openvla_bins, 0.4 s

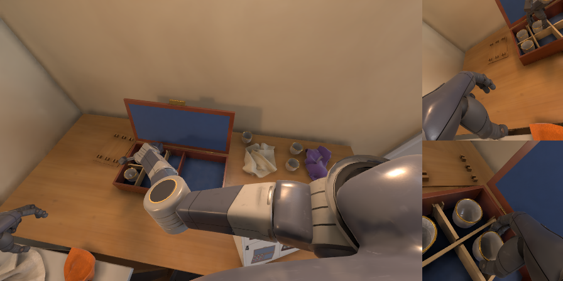R -281 92 826, -1 60 80, -30 -77 57, 49, tips 15 12 124, 24 77 125, 6 76 125, -10 43 56, -22 42 51. L -528 268 486, 0 60 80, 13 79 -59, 72, tips 15 -3 124, 24 -90 126, 7 -91 125, -10 -40 66, -21 -39 59. Base. Head -19 53. Camera 1553, 0 -60 -80

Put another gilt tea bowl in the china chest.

128 128 128 128 128 128 126 127 114 130 129 136 129 128 135 130 128 128 128 128 128 128 128 128 128 128 128 128 192 128 128 128 128 128 128 128 128 128 128 128 128 128 128 128 128 128 128 128 128
